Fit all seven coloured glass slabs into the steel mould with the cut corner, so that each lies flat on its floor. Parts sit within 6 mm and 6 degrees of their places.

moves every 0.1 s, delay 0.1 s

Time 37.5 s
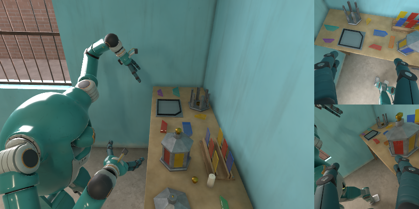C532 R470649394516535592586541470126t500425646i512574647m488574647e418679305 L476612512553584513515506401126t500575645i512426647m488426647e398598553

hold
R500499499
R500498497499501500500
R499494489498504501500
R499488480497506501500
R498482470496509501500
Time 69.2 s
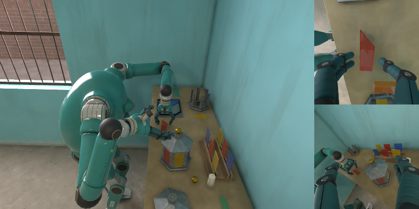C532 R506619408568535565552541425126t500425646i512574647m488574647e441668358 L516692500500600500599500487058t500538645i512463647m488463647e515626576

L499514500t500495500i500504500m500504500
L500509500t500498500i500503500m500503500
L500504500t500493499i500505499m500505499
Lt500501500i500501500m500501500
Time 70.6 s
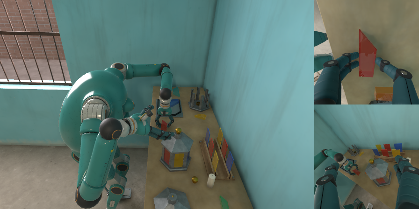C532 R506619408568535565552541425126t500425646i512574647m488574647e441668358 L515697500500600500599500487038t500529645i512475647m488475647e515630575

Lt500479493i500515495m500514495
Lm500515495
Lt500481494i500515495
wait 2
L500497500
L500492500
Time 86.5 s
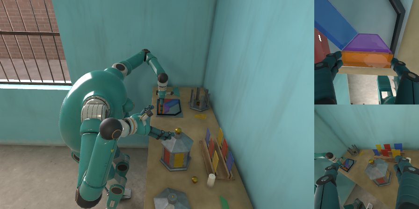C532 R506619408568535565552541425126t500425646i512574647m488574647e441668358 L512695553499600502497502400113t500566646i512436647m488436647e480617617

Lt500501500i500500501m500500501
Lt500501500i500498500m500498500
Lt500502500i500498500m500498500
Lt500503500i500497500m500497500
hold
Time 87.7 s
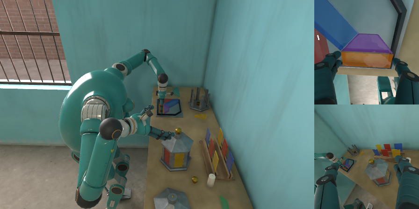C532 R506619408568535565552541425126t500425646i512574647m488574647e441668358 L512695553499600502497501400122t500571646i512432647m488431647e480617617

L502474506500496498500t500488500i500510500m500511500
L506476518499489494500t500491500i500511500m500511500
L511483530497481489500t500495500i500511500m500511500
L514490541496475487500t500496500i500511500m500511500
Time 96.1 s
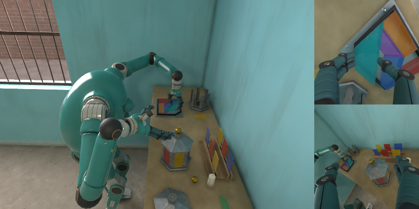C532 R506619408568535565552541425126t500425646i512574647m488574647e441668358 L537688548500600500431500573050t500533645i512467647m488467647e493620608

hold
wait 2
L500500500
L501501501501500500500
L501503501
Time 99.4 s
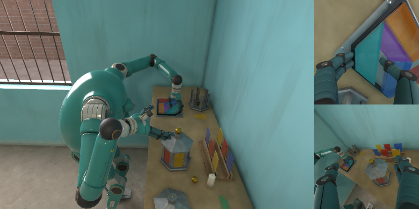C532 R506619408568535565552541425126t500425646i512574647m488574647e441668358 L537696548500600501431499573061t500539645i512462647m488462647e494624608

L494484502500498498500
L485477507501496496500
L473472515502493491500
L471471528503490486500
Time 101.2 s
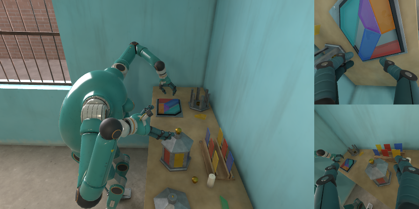C532 R506619408567535565552541425126t500425646i512574647m488574647e441668358 L527676573534594508419524553060t500539645i512462647m488462647e459605624

R508500505499496498500
R510499507498495497500e513499502
R512499509497494497500e516498502
R514500511497492497500e517497502
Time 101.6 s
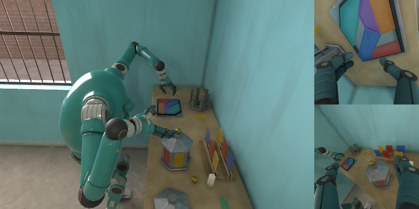C532 R509619410564534569558537427126t500425646i512574647m488574647e445667358 L527676573534594509419524553060t500539645i512462647m488462647e459605624

R516501513496491496500e519496503
R517500514496491495500e521495503
R519500516495490495500e522493503
R521502518494489495500e524492504
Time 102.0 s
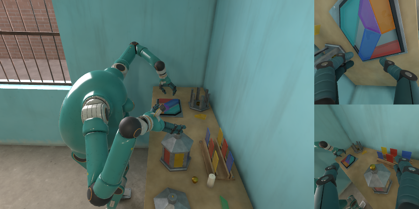C532 R516619416557535575569529434126t500425646i512574647m488574647e453665359 L527676573534594509419524553060t500539645i512462647m488462647e459605624

R522502521494489494500e525490506
R523503523493489493500
R523503524492488493500
R523505525491488493500
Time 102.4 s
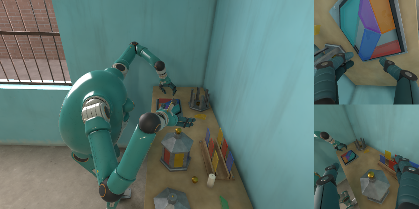C532 R524620423548538579580519443126t500425646i512574647m488574647e464661361 L527676573534594509419524553060t500539645i512462647m488462647e459605624

R524506526490488492500e526484507
R524508526490488491500e524482507
R524510526489488491500e523481508
R524511525488489491500e523479509
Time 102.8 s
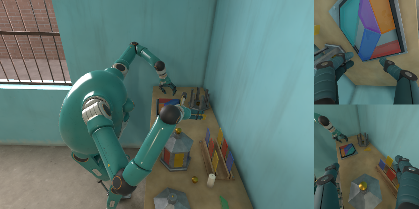C532 R536623435535546581592500460126t500425646i512574647m488574647e476654363 L527676573533594509419524553060t500539645i512462647m488462647e459605624

R524512523488489491500e521478509
R523514520487489491500e520477509
R523514517486489490500e518476508
R524516514486490490500e516475508
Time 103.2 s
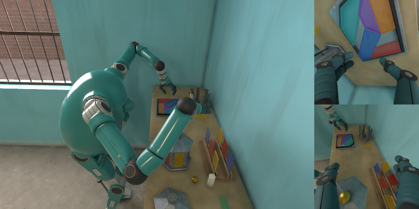C532 R547628445527558577596482480126t500425646i512574647m488574647e486644367 L527676573534594509419524553060t500539645i512462647m488462647e459605624

R524516510485491491500e514474508
R523516505485491491500e512474508
R522515501485492491500e510475507
R523514496485492491500e508475506
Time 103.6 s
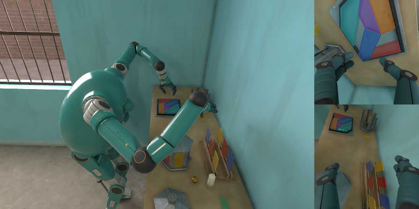C532 R558636449525571566594466501126t500425646i512574647m488574647e493633371 L527676573534594509419524553060t500539645i512462647m488462647e459605624

R522513492485493491500e507475506
R522510488485493491500e504476505
R521509484485494492500e503476505
R520508482485495493500e501478504
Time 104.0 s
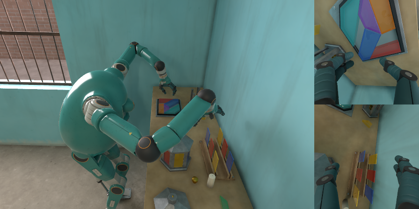C532 R568642445527581552588457520126t500425646i512574647m488574647e496622374 L527676573534594509419524553060t500539645i512462647m488462647e459605624

R519506480486495493500e501480504
R517503478487495494500e501481504
R515501476488496495500e500483503
R513500477489497495500e499484502
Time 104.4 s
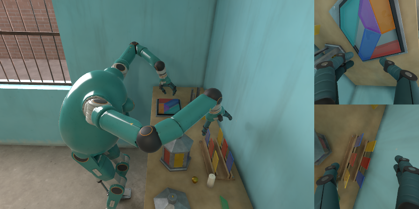C532 R576644436532588536582456537126t500425646i512574647m488574647e497613376 L527676573534594508419524553060t500539645i512462647m488462647e459605624

R512499478490497495500e499486502
R511498479491498496500e497487501
R509498481492498497500e497488501
R507498484493499498500e499491502
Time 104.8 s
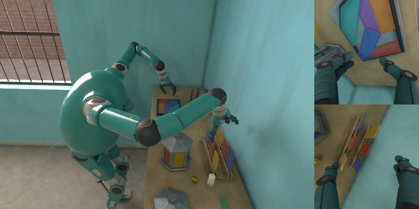C532 R581644426536590523577457547126t500425646i512574647m488574647e496607376 L527675573534594509419524553060t500539645i512462647m488462647e459605624

R505497487494499498500e499494501
R504498490496499499500e499494501
R503500493497500499500
R501499496
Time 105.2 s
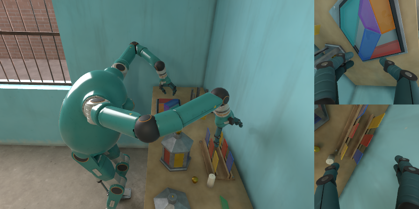C532 R583643419538591516575460553126t500425646i512574647m488574647e495603377 L527676573533594508419524553060t500539645i512462647m488462647e459605624

hold
hold
hold
R498502503
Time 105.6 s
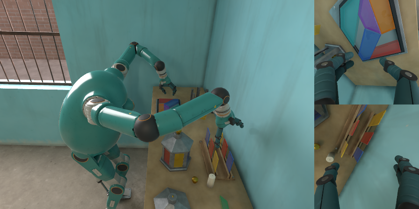C532 R584643418538591515575460553126t500425646i512574647m488574647e495603377 L527676573534594509419524553060t500539645i512462647m488462647e459605624

R496503506
R490505513500499501500
R485508521
R482509524500500501500
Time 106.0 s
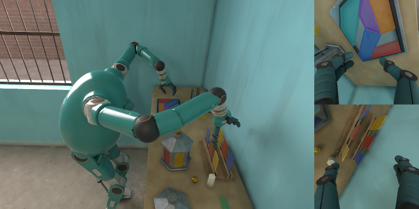C532 R581645423537592515575461554126t500425646i512574647m488574647e495603376 L527676573534594509419524553060t500539645i512462647m488462647e459605624

R483509523
R488506516500500501500
R494504508
R498501503 L500500500
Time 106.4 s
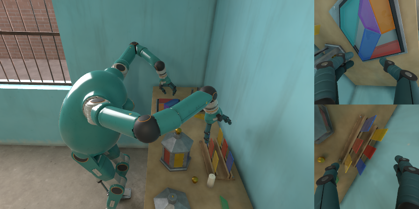C532 R575648431536592514575462554126t500425646i512574647m488574647e495604376 L527676573534594508419524553060t500539645i512462647m488462647e459605624

R499501501
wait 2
B500500501
B501501508
B503503520
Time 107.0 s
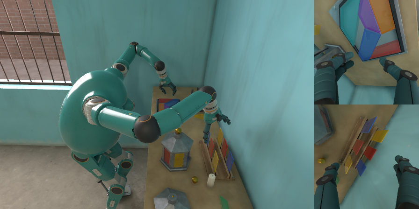C532 R574649432536592515575462554126t500425646i512574647m488574647e495604376 L527676573534594509419524553060t500539645i512462647m488462647e459605624

B505506535
B507509548
B508510558
B509511566
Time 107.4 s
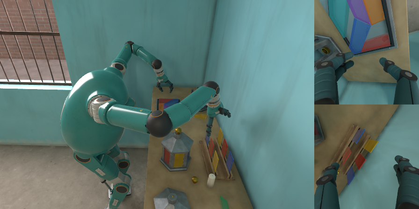C532 R581649449535592518570462561126t500425646i512574647m488574647e508604386 L520676586533594512414524545060t500539645i512462647m488462647e447605629

B509512571
B510513572
B510512569
B509511564
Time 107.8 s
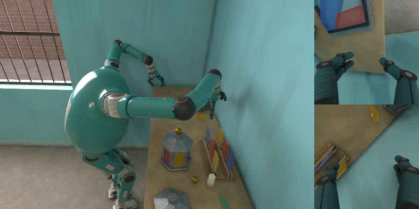C532 R590649489530592525555462574126t500425646i512574647m488574647e531604412 L502676610529594518406524525060t500539645i512462647m488462647e421605637

B507510557
B506508547
B504506534
B503503519
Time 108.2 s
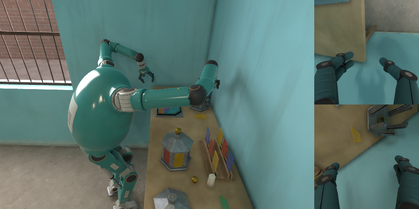C532 R591649524525592530541462583126t500425646i512574647m488574647e546604438 L482676627526594523403525509060t500539645i512462647m488462647e398605639

hold
hold
hold
hold
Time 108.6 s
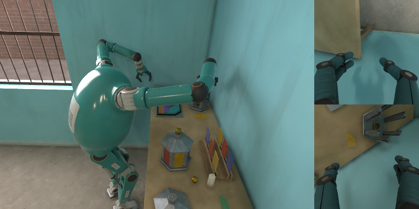C532 R590649530524592531539462584126t500425646i512574647m488574647e549604442 L479676629525594524403524505060t500539645i512462647m488462647e394605639

hold
hold
hold
hold
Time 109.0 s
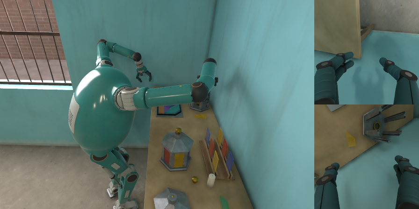C532 R590649530524592531539462584126t500425646i512574647m488574647e549604442 L479676629525594524403524505060t500539645i512462647m488462647e394605639

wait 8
R500501500t500502500i500498500m500498500
R500503500499500501500t500511500i500489500m500489500
R499508501498500502500t500512500i500488500m500488500
R498513502496500503500t500510499i500489499m500489499
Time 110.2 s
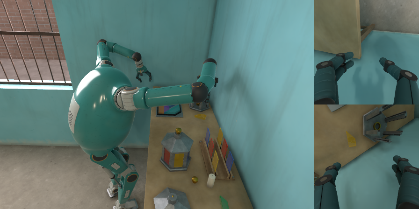C532 R590650530523593530539463584117t500432646i512566647m488566647e549604443 L479676629525594524403524505060t500539645i512462647m488462647e394605639

R497518502494500504500t500507499i500490499m500490499
R497522502493500506500t500506500i500489500m500489500
R497524502493500506500t500506500i500488500m500488500
R498524502492500506500t500506500i500487498m500487498
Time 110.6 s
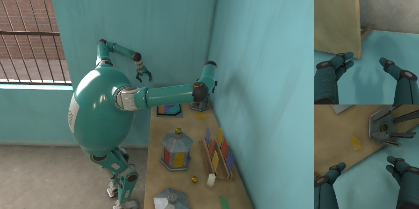C532 R589658530516596522541474587094t500442646i512553647m488553647e551606448 L479676629525594524403524505060t500539645i512462647m488462647e394605639

R497524503491500506500t500508500i500488494m500488494
R496524503491500506500t500508500i500487487m500487487
R497524503491500506500t500509499i500490487m500490487
R498524502491500506500t500509495i500496493m500496493e500507522
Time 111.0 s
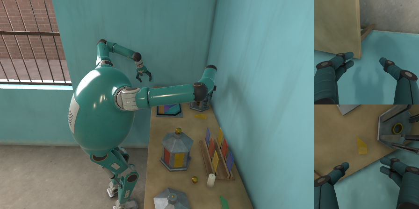C532 R587667531508599511543487589071t500449646i512538640m488538640e552610456 L479676629525594524403524505060t500539645i512462647m488462647e394605639

R498526502493500504500t500509492i500498496m500498496
R499526502496500502500t500510488
R499527500498500501500t500505493
R499526500t500503495
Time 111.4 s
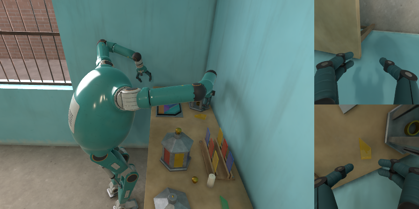C532 R586680532500600500543500590051t500464635i512532631m488532631e553615464 L479676629525594524403524505060t500539645i512462647m488462647e394605639

R500521500t500502496
R501516500500500500500t500503499i500499499m500499499
R500510500t500505501i500495498m500495498
R500505500t500500499i500501500m500501500
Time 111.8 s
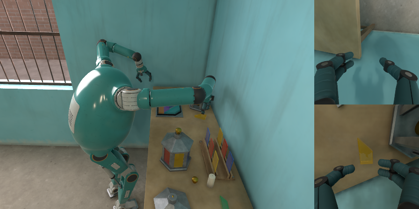C532 R586689532500600500543500590047t500467632i512531631m488531631e553620465 L479676629525594524403524505060t500539645i512462647m488462647e394605639

R500501500t500499498
hold
R500500500
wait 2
R499502501
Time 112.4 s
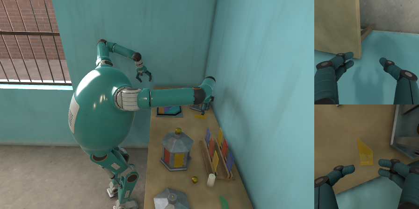C532 R586689532500600500543500590049t500466630i512532631m488532631e553621465 L479676629525594524403524505060t500539645i512462647m488462647e394605639

R499505501
R498510501
R498514501
R498516501
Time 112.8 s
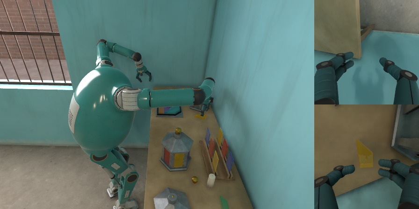C532 R586692532500600500543500590049t500466630i512532631m488532631e553622466 L479676629525594524403524505060t500539645i512462647m488462647e394605639

R499516501
R500511500500499500500t500503500i500498500m500498500
R500506500t500502499
R500503500t500503499i500498499m500498499
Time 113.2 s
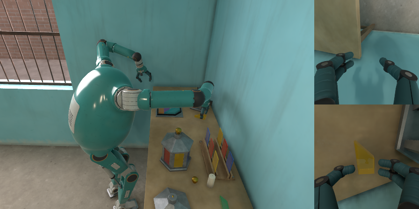C532 R585698533500600500543500590047t500468630i512531631m488531631e553625466 L479676629525594524403524505060t500539645i512462647m488462647e394605639

Rt500500499i500499500m500499500
hold
Rt500506500i500496500m500496500
Ri500495500m500495500
Ri500495500m500495500
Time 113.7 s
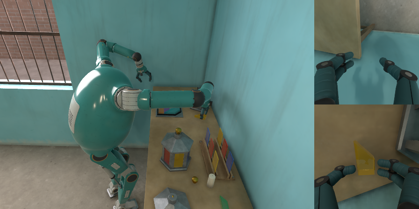C532 R585699533500600500543500590043t500470629i512529631m488529631e553626467 L479676629525594524403524505060t500539645i512462647m488462647e394605639

Rt500501500i500495500m500495500
Rt500497500i500495500m500495500
Ri500495500m500499500
Rt500500499i500499499m500499499
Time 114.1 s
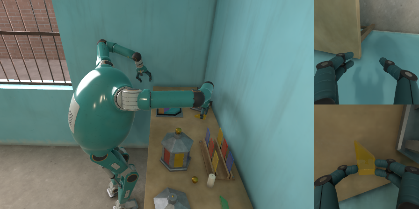C532 R585699533500600500543500590033t500473629i512524631m488524631e553625466 L479676629525594524403524505060t500539645i512462647m488462647e394605639

Rt500503499i500499499m500499499
hold
Rt500505499i500497499m500497499
Rt500505499m500496499
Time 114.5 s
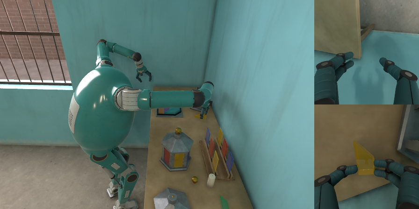C532 R585699533500600500543500590032t500473629i512522630m488523630e553626466 L479676629525594524403524505060t500539645i512462647m488462647e394605639

Rt500506499i500496499
Rt500506498i500495499m500495499
Ri500494498m500494498
R500500500t500507497
Re500496501
R500499500t500508496i500493497m500493497
hold
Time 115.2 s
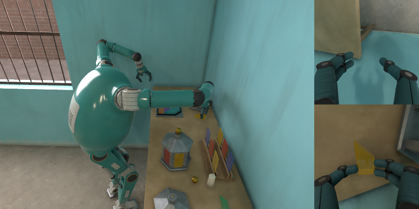C532 R585698533500600500543500590032t500474630i512523631m488523630e553625467 L479676629525594524403524505060t500539645i512462647m488462647e394605639

R500498500
hold
R500497500
R499496500500499500500
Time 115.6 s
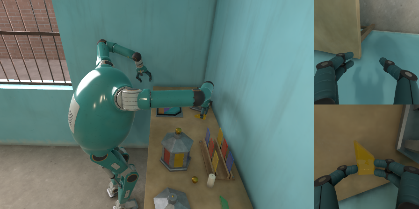C532 R585698533500600500543500590032t500474630i512522631m488523630e553624467 L479676629525594524403524505060t500539645i512462647m488462647e394605639

R496492496500493500500
R493489491500485500500
R489486486500476500500
R484486484500468500500
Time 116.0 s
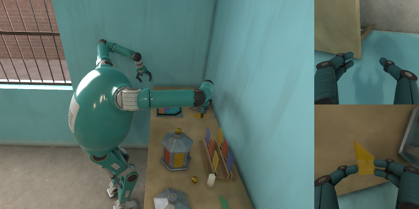C532 R584695531500600500532500595032t500474630i512522631m488523630e554622463 L479676629525594524403524505060t500539645i512462647m488462647e394605639

R480486487500464500500
R476488491500463501500e499490484
R473489497500463501500e499490490
R470490502499464500500e499493496
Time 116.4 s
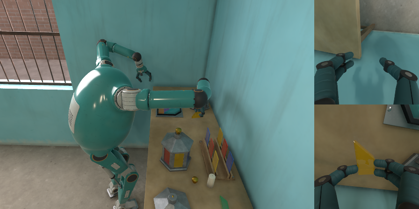C532 R573688525500600501474499596032t500474630i512522631m488523630e553618454 L479676629525594524403524505060t500539645i512462647m488462647e394605639

R467492507499464500500e500496502
R465492512500464500500e500496507
R463495515500465500500e500498512
R463493518500466500500e500498517
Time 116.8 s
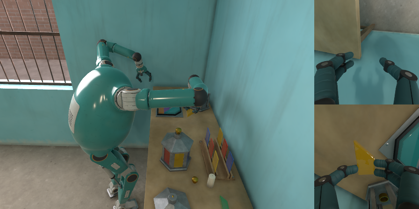C532 R559685529500600500427500568032t500474630i512522631m488523630e553616454 L479676629525594524403524505060t500539645i512462647m488462647e394605639

R463496520499466501500e500500521
R463497521499466501500e499500525
R463496523500466500500
R463497523500466500500
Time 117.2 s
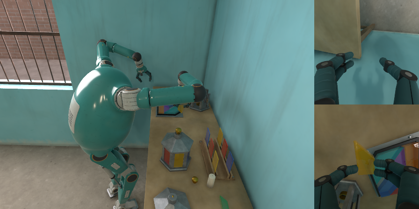C532 R543683539500600500403500522032t500474630i512522631m488523630e553616463 L479676629525594524403524505060t500539645i512462647m488462647e394605639

R465498524500466500500
R467499525500465500500
R470500525500465500500e492501532
R472501525500465500500e490500532
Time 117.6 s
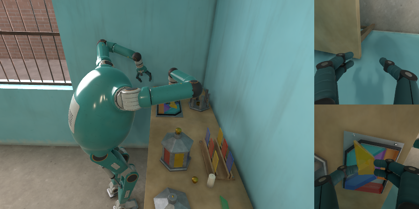C532 R528683550500600500405500470032t500474630i512522631m488523630e552617477 L479676629525594524403524505060t500539645i512462647m488462647e394605639

R475502525500464500500e489503530
R478503525500463500500e488505529
R482504525500463500500e488505527
R485505525500463500500e488505525
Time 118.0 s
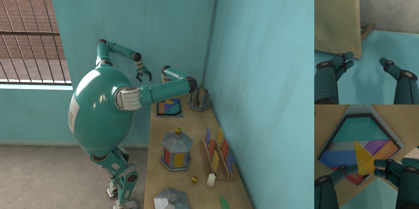C532 R519684560500600500430500429032t500474630i512522631m488523630e547618491 L479676629525594524403524505060t500539645i512462647m488462647e394605639

R488506524501464500500e488506523
R491507523501465500500e488507520
R494508518500471500500e490506516
R496508513500480500500
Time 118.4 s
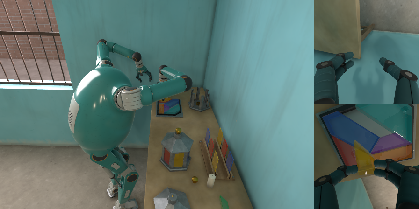C532 R514687572500600500483500402032t500474630i512522631m488523630e542621502 L479676629525594524403524505060t500539645i512462647m488462647e394605639

R498506507501489500500
hold
R500501499
hold
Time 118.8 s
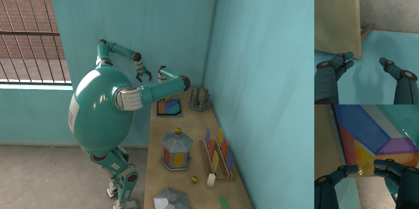C532 R513689574500600500497500400032t500474630i512522631m488523630e540622505 L479676629525594524403524505060t500539645i512462647m488462647e394605639

hold
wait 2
R500500499499500499500
R499501498498499499500
R499502497498499500500
